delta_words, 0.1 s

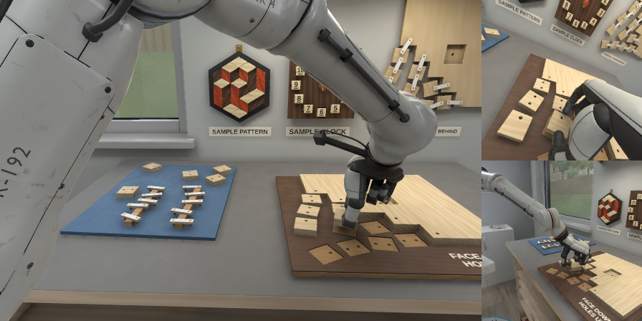R 242 343 603, -13 99 7, 38 -2 93, 25, tips 24 35 155, 23 99 157, 9 64 89, -14 61 80, -31 60 72. Base. Camera 389, 0 32 95, 100 1 0

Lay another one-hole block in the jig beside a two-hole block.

R down 3 tipaway 0 close 15t501509497i501491497m500500500r500500500l501499500 B500500500
